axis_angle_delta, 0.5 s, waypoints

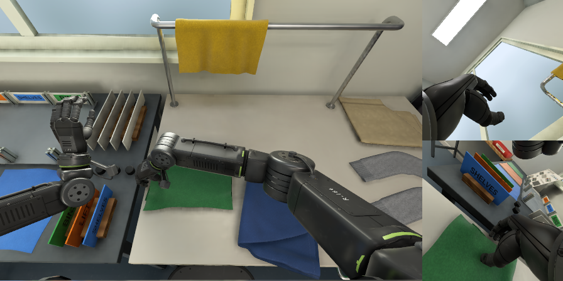R 399 194 798, 0 -9 -100, 3 100 -9, 36, tips 12 15 105, 17 63 105, 4 64 105, -10 64 102, -23 66 92. L 483 310 1060, 100 0 3, 3 -1 -100, 32, tips 13 -17 105, 17 -62 105, 4 -61 105, -10 -62 102, -23 -64 92. Base. Head 0 53. Camera 127 2 1393, 60 0 -80, 0 -100 0

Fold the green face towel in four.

right position: 0.1 -0.2 -0.5; gripper: 2.6; thumb: 0.0 0.5 0.0; index: 0.0 -0.5 0.0; middle: 0.0 -0.5 0.0; ring: 0.0 -0.5 0.0; little: 0.0 -0.4 0.0
left position: 0.0 0.0 0.0; rotation: 0.45 0.71 0.54 0.5; gripper: 3.2; thumb: 0.0 0.0 0.0; middle: 0.0 -0.1 0.0; ring: 0.0 0.0 0.0; little: 0.0 0.0 0.0
base: 0.0 0.0 0.0
